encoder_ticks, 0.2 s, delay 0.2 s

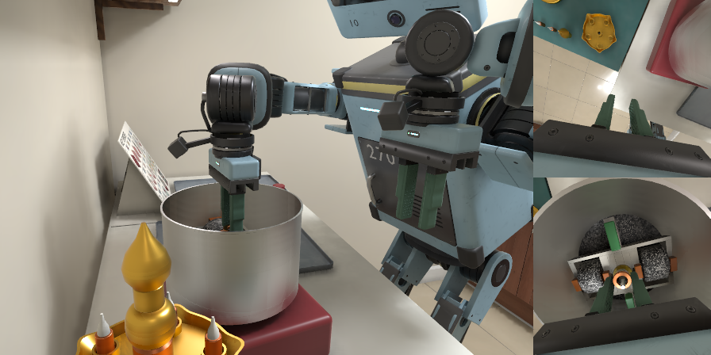R joints 118 -9 -88 52 92 -93 63, 556 84 1004, 1 0 -100, -3 -100 0, 30. L joints 152 66 -111 123 -70 94 -124, 389 312 1080, 1 0 -100, 2 -100 0, 27. Torso joints 433. Base. Camera 770 636 1261, -43 -86 -28, -90 44 2
3390,1945,1045,2638,3097,989,2760,30,3776,2802,782,3450,1247,3114,636,27,433,0,0,2048

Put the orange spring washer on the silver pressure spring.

3389,1946,1045,2640,3095,991,2761,41,3776,2802,782,3449,1247,3114,636,27,433,0,0,2048
